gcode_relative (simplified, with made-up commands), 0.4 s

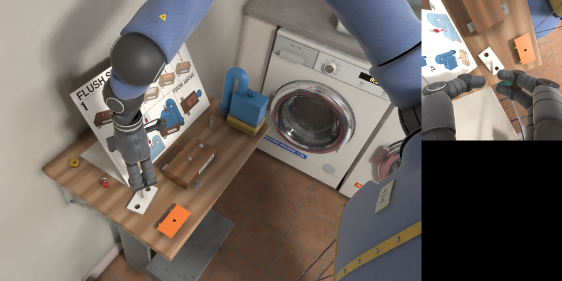R 679 -33 122, 0 0 -100, -73 69 0, 19, tips 0 -23 158, 15 19 160, -15 19 160. Camera 407 398 828, 14 -64 -75, -95 -31 8

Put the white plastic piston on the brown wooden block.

G91 G1 X-2.3 Y-1.7 Z-31.3 A0.0 B0.0 C0.0 S18.6
M100 (index) 0.0 1.8 -0.1
M100 (middle) 0.0 1.8 -0.1
